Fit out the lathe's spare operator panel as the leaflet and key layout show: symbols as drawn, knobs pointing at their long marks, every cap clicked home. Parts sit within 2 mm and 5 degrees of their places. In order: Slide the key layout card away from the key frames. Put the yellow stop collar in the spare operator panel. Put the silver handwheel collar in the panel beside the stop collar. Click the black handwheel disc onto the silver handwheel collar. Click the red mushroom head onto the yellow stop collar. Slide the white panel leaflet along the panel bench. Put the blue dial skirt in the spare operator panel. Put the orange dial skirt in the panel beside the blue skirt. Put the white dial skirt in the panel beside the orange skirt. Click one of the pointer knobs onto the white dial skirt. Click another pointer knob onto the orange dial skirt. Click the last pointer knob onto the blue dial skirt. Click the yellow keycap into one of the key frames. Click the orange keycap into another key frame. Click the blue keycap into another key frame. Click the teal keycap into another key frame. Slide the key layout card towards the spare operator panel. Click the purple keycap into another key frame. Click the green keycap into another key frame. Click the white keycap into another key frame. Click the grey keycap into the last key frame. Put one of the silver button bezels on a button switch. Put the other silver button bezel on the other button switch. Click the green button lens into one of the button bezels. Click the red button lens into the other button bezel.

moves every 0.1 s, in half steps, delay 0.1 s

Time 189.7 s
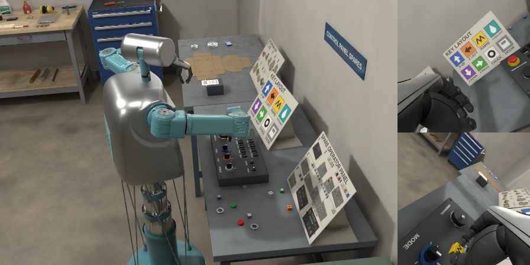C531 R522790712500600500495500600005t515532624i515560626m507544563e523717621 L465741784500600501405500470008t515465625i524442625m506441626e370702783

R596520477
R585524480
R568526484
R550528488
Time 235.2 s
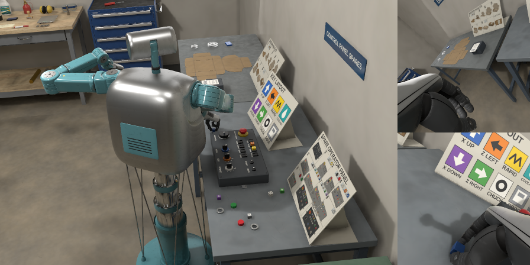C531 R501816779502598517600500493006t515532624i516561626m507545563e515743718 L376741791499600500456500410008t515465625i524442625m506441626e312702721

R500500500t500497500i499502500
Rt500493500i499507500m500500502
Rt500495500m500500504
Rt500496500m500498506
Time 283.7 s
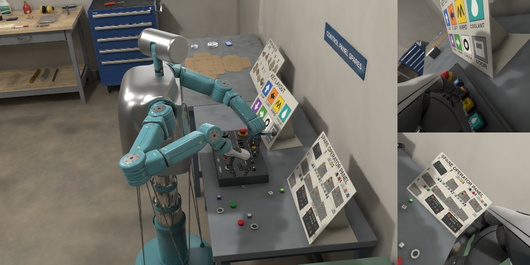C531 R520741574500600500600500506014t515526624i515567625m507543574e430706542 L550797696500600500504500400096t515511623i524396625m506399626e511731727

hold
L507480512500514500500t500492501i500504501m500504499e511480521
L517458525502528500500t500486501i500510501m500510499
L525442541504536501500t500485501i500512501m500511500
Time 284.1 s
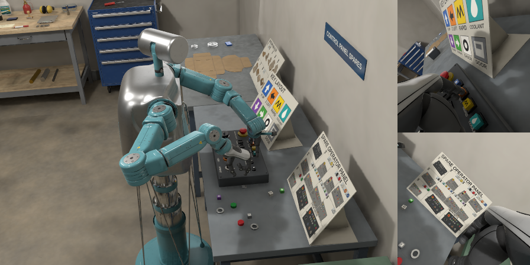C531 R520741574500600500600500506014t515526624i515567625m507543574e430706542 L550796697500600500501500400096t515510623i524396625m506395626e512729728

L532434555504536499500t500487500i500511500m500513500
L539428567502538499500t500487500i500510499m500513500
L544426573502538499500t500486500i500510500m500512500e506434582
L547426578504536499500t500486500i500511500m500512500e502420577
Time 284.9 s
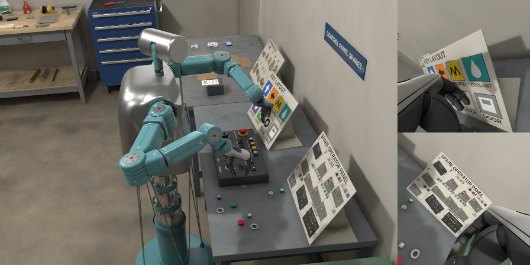C531 R520741574500600500600500506014t515526624i515567625m507543574e430705542 L566767724503600504451505413038t516479624i524425625m506426625e514705759

L551440585502536499500t500494499i500502499m500502499
L552444589503536497500t500501500i500501500m501500500
L552446591503536497500t500497500i500502500m500502500
L554452592503536497500t500501500
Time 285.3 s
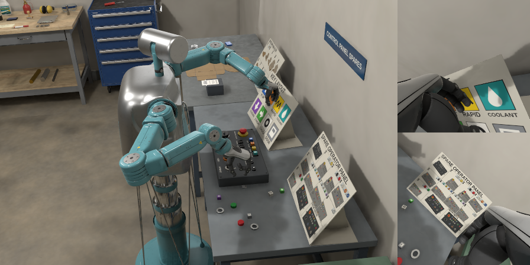C531 R520741574500600500600500506014t515526624i515567625m507543574e430706542 L577755742505600505430507429033t515477624i524428625m506428625e507698774

L555456592503538497500t500497500
L553466594503540497500t500501500
L552474591501540496500i500499500
L549486584501538496500
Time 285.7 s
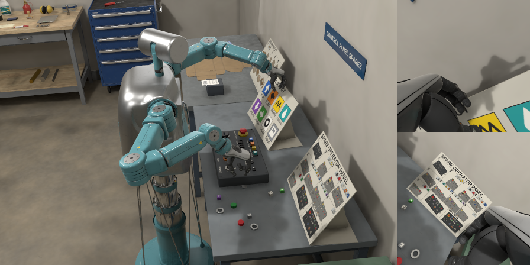C531 R520741574500600500600500506014t515526624i515567625m507543574e430706542 L588746761508600505414510450032t515476624i524429625m506429625e499696784

L545498575501538496500
L535508560501538494500
L524514545501534494500m500499500
L513512524501520496500
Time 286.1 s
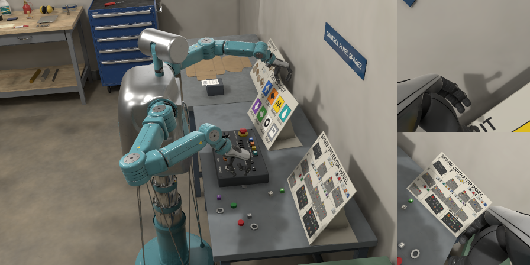C531 R520741574500600500600500506014t515526624i515567625m507543574e430706542 L597744777512599503404512476034t515478624i524428625m506429625e497698787

L506506508500508498500
hold
hold
hold
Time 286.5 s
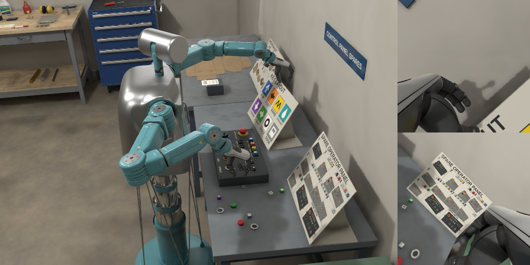C531 R520741574500600500600500506014t515526624i515567625m507543574e430706542 L599746780514599502402514485034t515478624i524428625m506428625e497700787

hold
L494522499e495500505
L490544498
L490550498
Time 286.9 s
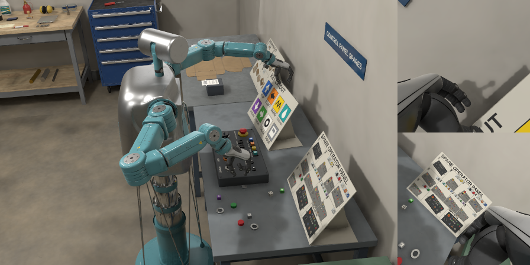C531 R520741574500600500600500506014t515526624i515567625m507543574e430706542 L598749779514599502402514485034t515478624i524428625m506428625e497700788

L492544500
L494534500
L494526500
hold
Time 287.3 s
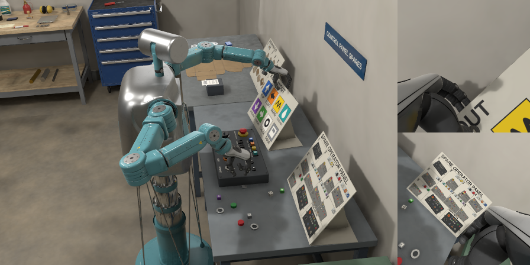C531 R520741574500600500600500506014t515526624i515567625m507543574e430706542 L597757779514599502402514485034t515478624i524428625m506428625e496704789

L498504500
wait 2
Lt500495500i500505500m500504500
hold
Li500505500m500504500
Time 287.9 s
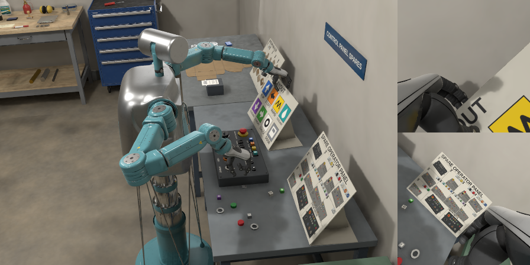C531 R520741574500600500600500506014t515526624i515567625m507543574e430706542 L596758779514599502402514485032t515477624i524429625m506429625e495704789

Lt500496500i500505500m500504500
Li500505500m500504500
Lt500496500i500505500m500504500
Lt500496500i500505500m500504500
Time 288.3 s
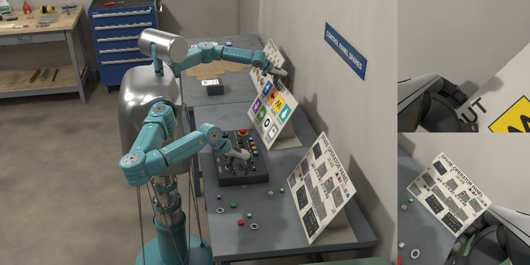C531 R520741574500600500600500506014t515526624i515567625m507543574e430706542 L596758779514599502402514485021t515471624i524436625m506435625e495704789

Lt500496500i500505500m500504500
Lt500496500i500505500m500504500
Lt500496500i499500500m500504500
Lt500496500i500499500m500505500
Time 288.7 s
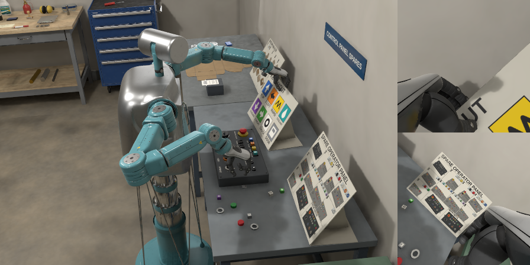C531 R520741574500600500600500506014t515526624i515567625m507543574e430706542 L596758779514599502402514485011t515467624i524441626m506440625e495704789

Lt500496500m500505500
Lt500501500m500505500
Lm500505500
L502502490500496500500t500492498i499505499m500503499
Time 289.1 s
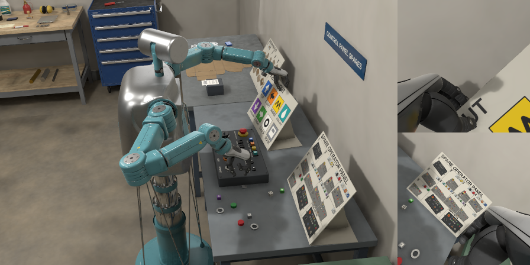C531 R519741574500600500600500506014t515526624i515567625m507543574e430706542 L596758779514599502402514485007t516464625i524441626m507445626e495704789

L502504474500492500500t502478492i498511496m499507495
L504506450500488500500t504467485i497516494m498512492
L505504431500484500500t505468484i497515494m498515491
L506504419500484500500i497514494m500516491e527492467
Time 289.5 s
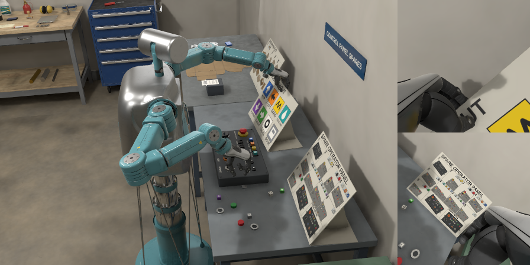C531 R519741574500600500600500506014t515526624i515567625m507543574e430706542 L597758774513599503403514480001t514460623i524444625m505445625e497704787

L507502415m499517490
L507502415t508471485
L507502413
L507502413498502500500
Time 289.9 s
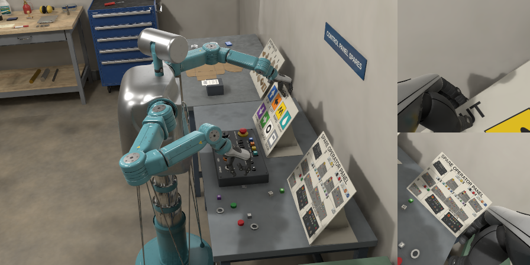C531 R520741574500600500600500506014t515526624i515567625m507543574e430705542 L598759758513599504405513473000t512459623i523446624m505445626e503703780

L507502413499504498500
L506502417500504498500e525496457
L505502421500504498500t510471485m499519488
L505502431
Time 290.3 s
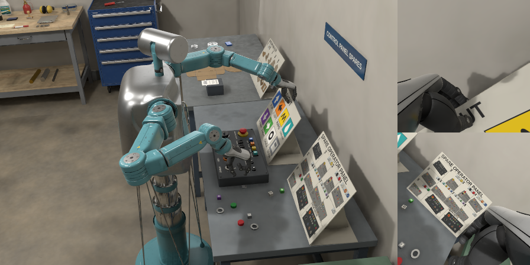C531 R519741574500600500600500506014t515526624i515567625m507543574e430705542 L599759740513599503404513476000t512459623i523446624m506444626e508703772

L503502445499502498500
L503502464
hold
hold
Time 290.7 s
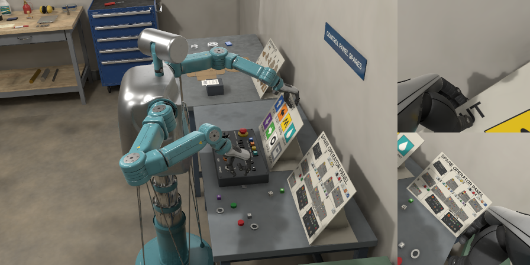C531 R519741574500600500600500506014t515526624i515567625m507543574e430705542 L600759728513599503404513477000t512459623i523446624m505444626e511704765

L501502502500500500500t511471485m500519488
hold
hold
L502498500t509478490i498509497m500515491
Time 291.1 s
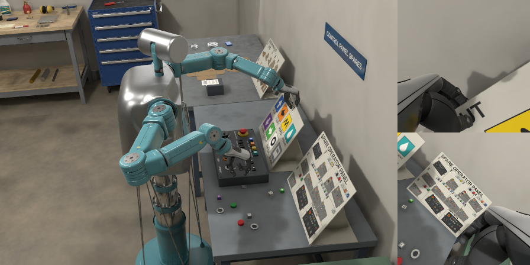C531 R519741574500600500600500506014t515526624i515567625m507543574e430705542 L600759728512599503403513478000t512459623i523446624m506445626e512704764

L502496500t503492497i499503499m500505497
Lt499500500i500499500m498500500
Lt499501500m497499500
Lt500501500i500499500m499499500
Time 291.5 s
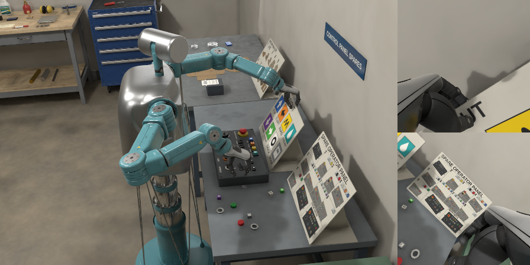C531 R520741574500600500600500506014t515526624i515567625m507543574e430705542 L600758728512599503403512478001t512460623i523445624m507444626e512704764

Lt500502500i500498500m499498500
Lt501506500i500494500m499494499
Lt502513500i501486500m499487498
Lt503516501i500484501m500485499
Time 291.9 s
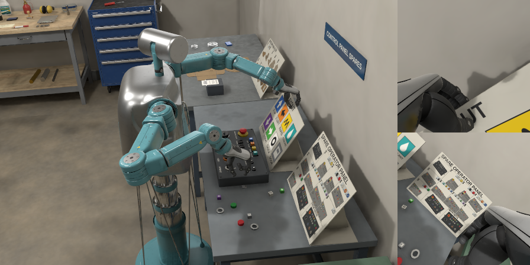C531 R520741574500600500600500506014t515526624i515567625m507543574e430705542 L600758728513599503403513477008t512464623i523442624m506440626e512703764

Li500489501m501490500
Li500496501
hold
R500506506500490500500 L500484500
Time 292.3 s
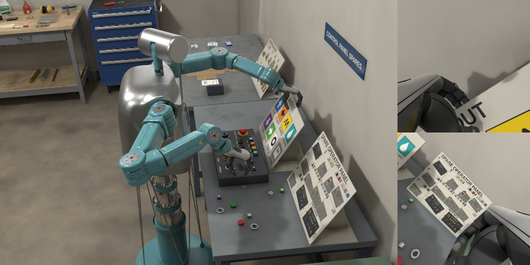C531 R520741574500600500600500506014t515526624i515567625m507543574e430705542 L600758728513599503404513477037t515479624i524427625m506426625e512703764

R502514517500474500500 L500462500
R503524528500464500500 L498442501
R505534538500462500500 L495436503
R505540547500462500500 L481440512500502502500e485462525
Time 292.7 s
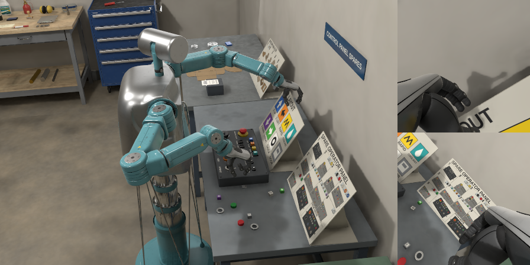C531 R520744578500600500598500521014t515526624i515567625m507543574e431705542 L600751728513599503404513477038t515480624i524427626m506426625e511700765

R503544552500462500500 L461448523500504502500
R501546554500462500500 L438458540499504504500
R498548557500460500500 L422468549499506504500
R496548557500462500500 L412476556499506506500
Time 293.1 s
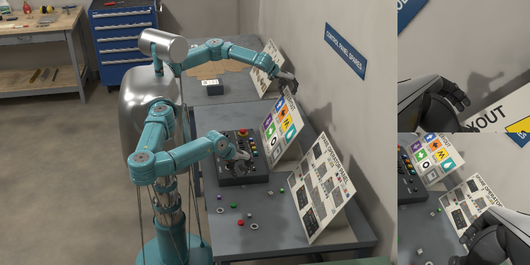C531 R521753588500600500588500547014t515526624i515567625m507543574e437704541 L593740732512599502403512479038t515480624i524427626m506426625e506694774

R494550556502462500500 L407482557
R492552556502462500500 L407488557500504506500e425494576
R490552555500462500500 L407492557500504506500e421496571
R486554556500462500500 L407496557499504506500e416500566
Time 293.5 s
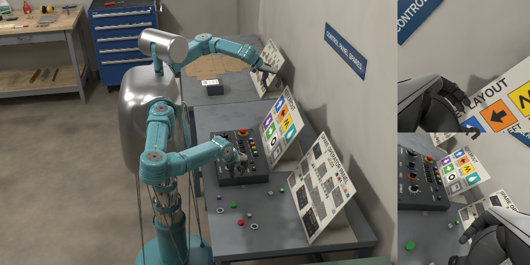C531 R520763600500600500571500570014t515526624i515567625m507543574e447704540 L574736744510599502402510483038t515480624i524427626m506426625e492692791

R482556555500462500500 L405500559499504504500
R478560554500462498500 L405500559501504504500
R476562556500462500500 L406502557500504506500
R472566555500462500500 L407504557499504506500
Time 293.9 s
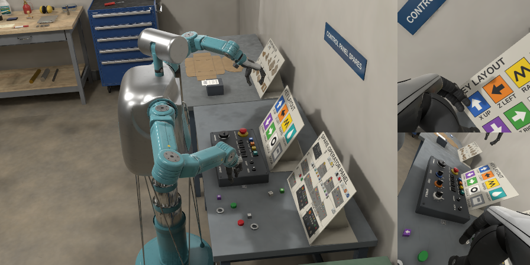C531 R516775611500600500550500587014t515526624i515567625m507543574e459705540 L554735756508600501401508486038t515480624i524427626m506426625e474694804

R468570554500462500500 L407506559499504504500
R462574552500462500500e572524524 L407508559499504504500
R461578550500464500500e573528529 L407510557501504504500
R464576545500466500500e567532531 L407510557500504506500
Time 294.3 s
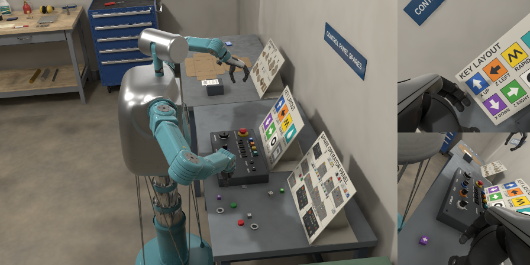C531 R509790623500600500524500597014t515526624i515567625m507543574e473709544 L534736768506600500401506488038t515480624i524427626m506426625e451699811

R466570539502470500500e556536532 L410512556499504506500
R472558530502474500500e546530530 L417512552499504504500
R478546523500478500500 L427514546501504504500
R488528514500484500500 L441514537501504504500e429528478
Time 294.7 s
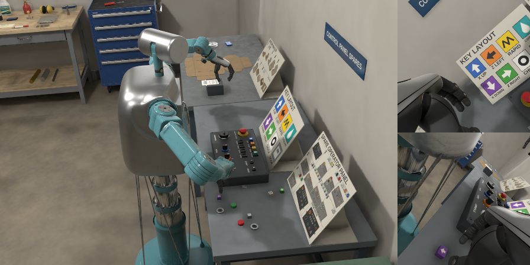C531 R502805631500600500502500600014t515526624i515567625m507543574e486716551 L516739779503600500400503491038t515480624i524427626m506426625e426706810

R495512505 L456516528
R500502500 L473510516499502504500
L488504507
hold
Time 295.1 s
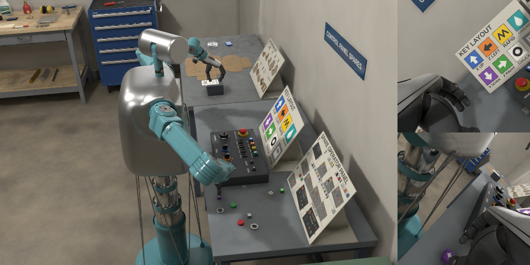C531 R500808633500600500494500600014t515526624i515567625m507543574e489718553 L506741785501600500400501494038t515480624i524427626m506426625e414710806

hold
hold
R499512498500502498500
R499524498
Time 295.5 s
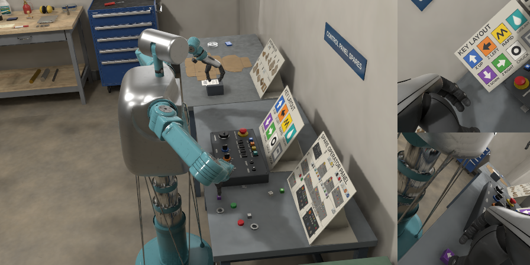C531 R501808633500600500495500600014t515526624i515567625m507543574e489718553 L506741785500600500400500494038t515480624i524427626m506426625e414710806

R500528498
R500526500
R500522500
R500518500
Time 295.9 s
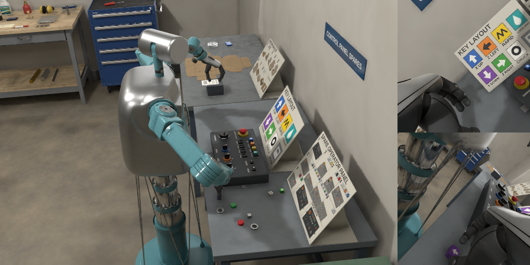C531 R501814632500600500495500600014t515526624i515567625m507543574e489721554 L506741785500600500400500494038t515480624i524427626m506426625e414710806

hold
hold
hold
Rt500505500i500496500
hold
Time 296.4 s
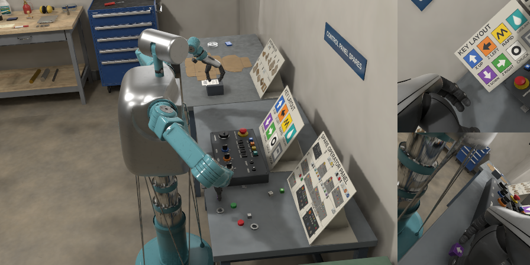C531 R501816632500600500495500600014t515526624i515567625m507543574e490722555 L506741785500600500400500494038t515480624i524427626m506426625e414710806

Ri500496500
Rt499504500i500495500
hold
Rt500501500i500499500
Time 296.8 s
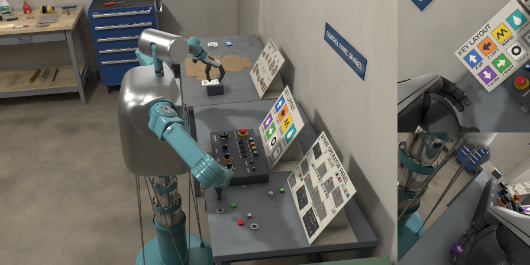C531 R501816632500600500495500600007t515531624i515563625m507543574e490722555 L506741785500600500400500494038t515480624i524427626m506426625e414710806

R500492500t501503499i501497499
R500478500t501507498i501493498m500500497
R502460507i501492498
R506444518t501508498i501492498m500500497
